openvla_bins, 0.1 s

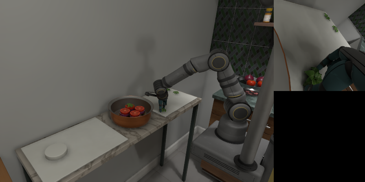R 158 109 1182, -2 91 41, 48 -35 80, 24, tips 13 13 105, 12 64 105, 5 37 58. Base. Camera 586, 2 -92 -40

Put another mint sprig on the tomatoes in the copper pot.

128 124 126 128 127 128 30 128 128 128 128 128 128 128 128 128 128 128 128
